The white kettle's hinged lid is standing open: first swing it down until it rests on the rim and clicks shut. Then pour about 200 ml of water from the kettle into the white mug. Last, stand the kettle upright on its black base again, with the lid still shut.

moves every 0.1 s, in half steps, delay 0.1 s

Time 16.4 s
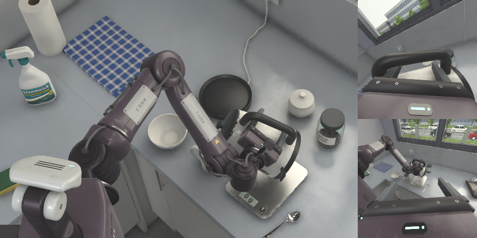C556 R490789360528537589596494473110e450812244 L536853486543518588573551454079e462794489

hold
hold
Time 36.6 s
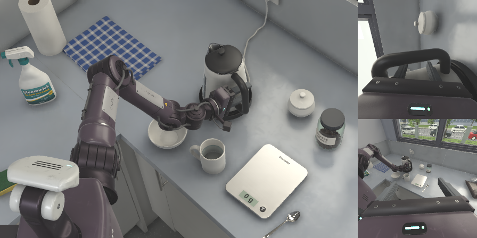C556 R490789360528537589596494473110e450812244 L521889540579523557476597494050e425808498

hold
L489494493
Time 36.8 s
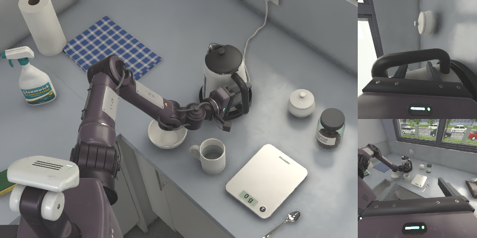C556 R490789360528537589596494473110e450812244 L521889540579523557476597494050e425808498

L479492484
L464488474
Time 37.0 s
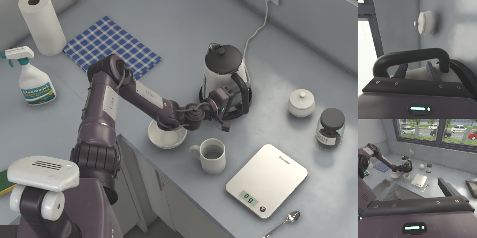C556 R490789360528537589596494473110e450812244 L519888539579523557476597494050e425807499

L451484466
L448480461
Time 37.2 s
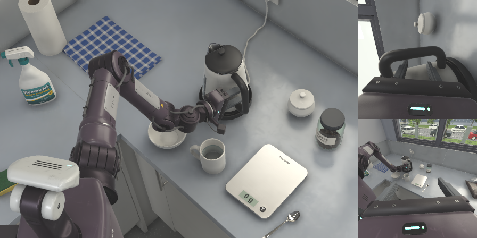C556 R490789360528537589596494473110e450812244 L515887536579524557476597494050e426804499

L446476461500498500516
L449460466500488500500
